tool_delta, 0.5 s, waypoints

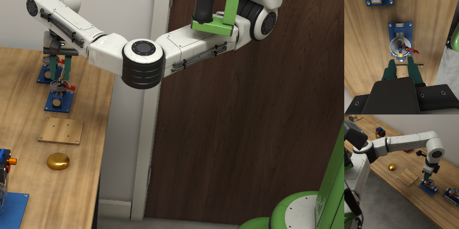R -222 826 1399, -3 100 -2, 99 3 16, 28. Camera 936, 7 55 83, 99 -12 0

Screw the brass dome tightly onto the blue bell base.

R378507491520500423555
